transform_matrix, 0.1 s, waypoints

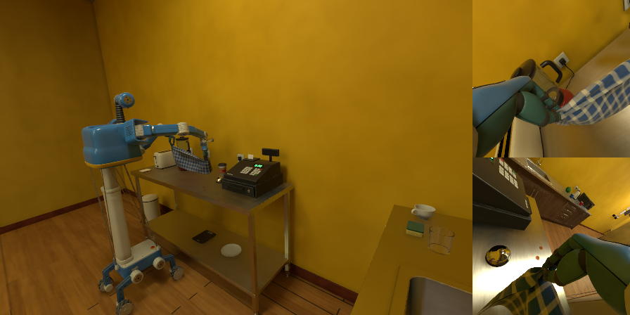R 608 -353 218, 0 0 -100, -72 -69 0, 1, tips 10 34 125, 22 48 125, 5 53 126. L 586 144 306, 0 0 -100, -100 -5 0, 0, tips 14 -36 125, 21 -50 126, 2 -51 126. Base. Camera -688 -1903 656, 72 65 -22, 66 -75 -6
right matrix: 0.694 -0.720 -0.003 0.608 -0.720 -0.694 0.000 -0.353 -0.002 0.002 -1.000 0.218; gripper: 0.001; thumb: 0.010 0.034 0.125; index: 0.022 0.048 0.125; middle: 0.005 0.053 0.126
left matrix: 0.052 -0.999 0.003 0.586 -0.999 -0.052 0.000 0.144 0.001 -0.003 -1.000 0.306; gripper: 0.000; thumb: 0.014 -0.036 0.125; index: 0.021 -0.050 0.126; middle: 0.002 -0.051 0.126
base: 0.000 0.000 0.000

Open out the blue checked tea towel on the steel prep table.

right matrix: 0.744 -0.668 0.003 0.600 -0.668 -0.744 -0.003 -0.359 0.004 0.000 -1.000 0.198; gripper: 0.000; thumb: 0.019 0.066 0.111; index: 0.019 0.031 0.116; middle: 0.005 0.041 0.120
left matrix: 0.067 -0.998 -0.002 0.585 -0.998 -0.067 -0.002 0.130 0.001 0.002 -1.000 0.330; thumb: 0.019 -0.068 0.111; index: 0.019 -0.030 0.116; middle: 0.005 -0.042 0.121
base: 0.000 0.001 0.000
